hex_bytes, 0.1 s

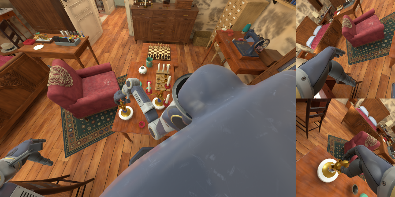R -205 667 383, 0 100 0, -100 0 -3, 19, tips 15 29 124, 24 62 125, 6 65 125, -10 40 64, -21 39 57. L -443 486 35, 0 100 0, 71 0 -71, 96, tips 15 12 123, 21 -106 124, 4 -106 125, -13 -107 122, -28 -104 102. Base. Head -45 57. Camera 871, 0 84 54, 100 0 0

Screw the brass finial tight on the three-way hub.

7FE7FE7FB8058019EEF528007F080980080080080B80D8088018007EF80180D7F0800800800800800800000800800800800800800800800800800800800800800800800800800800800
